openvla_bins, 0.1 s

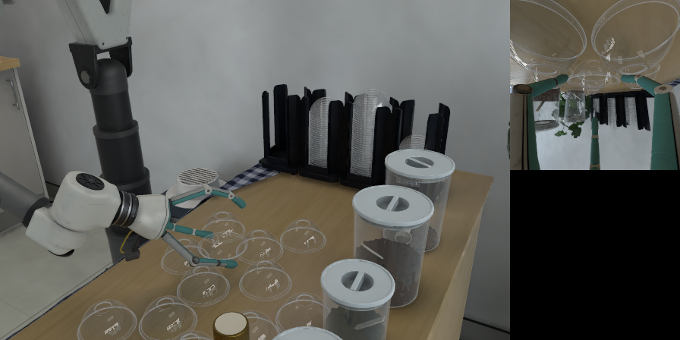R -56 127 959, 79 27 55, -18 -76 63, 118, tips 0 -66 200, 57 33 200, -57 33 200. Base. Camera 579, -4 -91 -42

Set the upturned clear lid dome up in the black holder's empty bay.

128 129 128 128 128 128 145 128 131 128 125 126 128 131 126 128 128 128 128
